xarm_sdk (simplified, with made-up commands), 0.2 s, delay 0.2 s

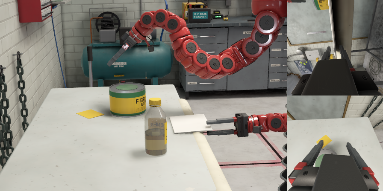R 472 -691 1136, 39 -58 -71, -83 -56 1, 80. L 438 -222 934, 71 -71 -5, -4 4 -100, 30. Camera 1770 685 1501, -71 -66 -26, -67 74 -2
right.set_servo_cartesian([471.8, -691.4, 1135.6, 179.6, -44.5, -55.8])
right.set_gripper_position(850)
left.set_servo_cartesian([437.7, -221.6, 933.5, -92.9, 0.1, -135.0])
left.set_gripper_position(321)

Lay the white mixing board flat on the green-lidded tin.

right.set_servo_cartesian([409.2, -783.6, 1149.4, 179.5, -44.9, -63.1])
left.set_servo_cartesian([445.2, -227.8, 932.3, -93.0, 0.0, -135.0])
left.set_gripper_position(3)
